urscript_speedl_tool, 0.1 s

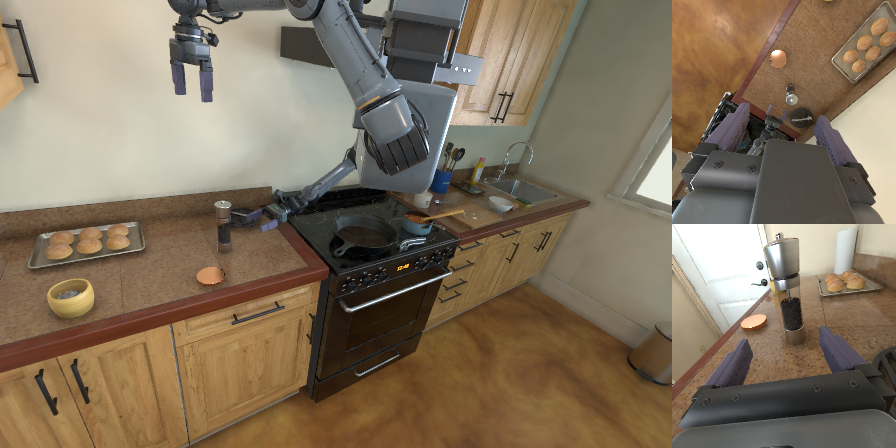R -244 649 1136, -70 16 -70, -71 0 71, 94. L -365 143 902, 0 100 1, -86 -1 51, 94. Base. Camera 1669, 6 47 88, 99 -13 0

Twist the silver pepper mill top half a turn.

speedl(in_tool([-0.001, 0.005, 0.056, 0.04, 0.00, -0.01]), a=5) # right
rq_move(0) # right
speedl(in_tool([0.000, 0.000, 0.000, 0.00, 0.00, 0.00]), a=5) # left
rq_move(0) # left
set_base([0.000, 0.000, 0.00])
